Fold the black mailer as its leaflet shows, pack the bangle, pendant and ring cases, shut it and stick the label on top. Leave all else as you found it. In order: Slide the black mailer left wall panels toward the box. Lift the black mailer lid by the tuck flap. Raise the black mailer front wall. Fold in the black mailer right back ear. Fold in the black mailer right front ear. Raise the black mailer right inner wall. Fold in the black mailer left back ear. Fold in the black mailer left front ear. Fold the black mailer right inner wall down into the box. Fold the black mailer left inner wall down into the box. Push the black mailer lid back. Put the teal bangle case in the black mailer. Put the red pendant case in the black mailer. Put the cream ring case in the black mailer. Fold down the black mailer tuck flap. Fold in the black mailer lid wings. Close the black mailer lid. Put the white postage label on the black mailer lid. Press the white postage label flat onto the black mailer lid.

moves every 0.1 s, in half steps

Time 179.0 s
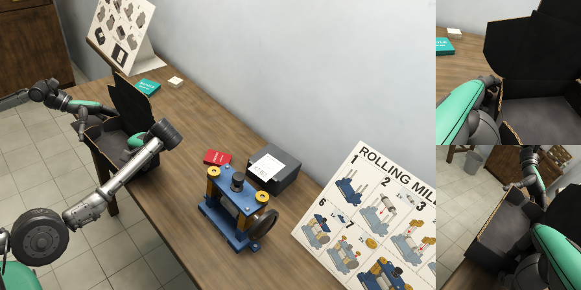C544 R456675410498600502431497572005t513530623i516555626m506546564r490543556l478542551e425644332 L421677445554561442428497430096t514527614i522379614m504378616r488383616l478415608e298675439

Rt501499501i498514499m500499506r500498506l501498505 Ll498491498
Rt502502501i499507499m500499504r500498504l500498504 Ll494497501
Rt501500501i500502500m500498505r500497504l501498506 L500500500500500500500t501502499i499498499m500499499r500493495l491488497
Rt501494500i500505500m500499505r500498504 Lt501507494i499493494m500493494r500487490l491466477
Rt501488500i500511500m499500507l501500504 Lt501509492i499492493m500492493r500489491l491462468
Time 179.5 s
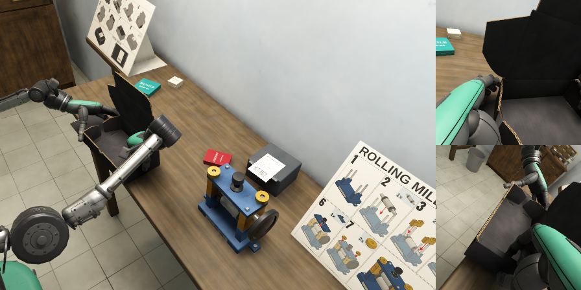C544 R457675410499600501430499572014t515527624i515568625m507543570r490539563l479539558e425643333 L421677445554561442428497430096t515533611i521375611m504374612r488374609l471387596e298675439

Rt501484500i500515500l500500502 Lr500493493l493471467
Rt500482500i500517500r500501502 Lt500502497r500497497l498492490
Rt500482500i500518500m500501506 Ll501502504
R500506500t500485500i500515500 Ll503506510
Rm500502506
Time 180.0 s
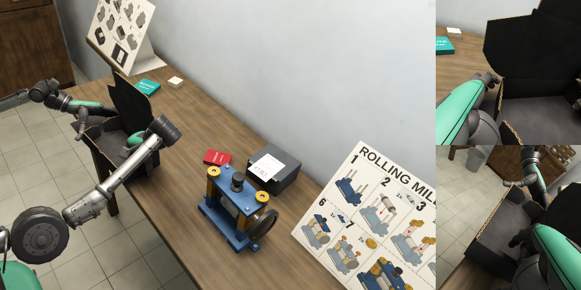C544 R457674410499600501431498572052t515501625i515594626m506542573r490540565l478539559e425643333 L421677445554561442428497430096t515536606i521371607m504370608r488369605l469374582e298675439

Rm500502506r500500501
hold
hold
R498504501
R498498501m500502505
R501480502 L493488506
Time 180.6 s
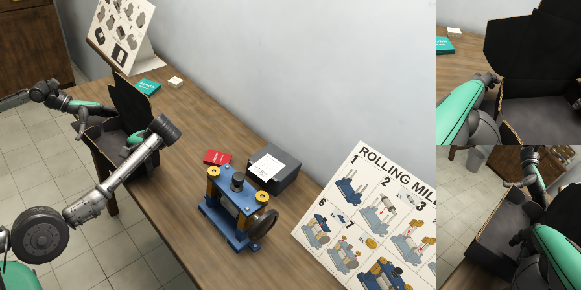C544 R457673410499600501431498572056t515499624i515595626m506544577r490540566l478539559e426643332 L421677445554561442428497430096t515536606i521371607m504370608r488369605l469375583e298675439

R501456502 L485474513
R500426500m500500498 L470462526502500499500
R496414501m500499496 L456462534504502501500
R483440513504506493500 L448468536511502503500
R464486532510516484500 L450476529520506504500
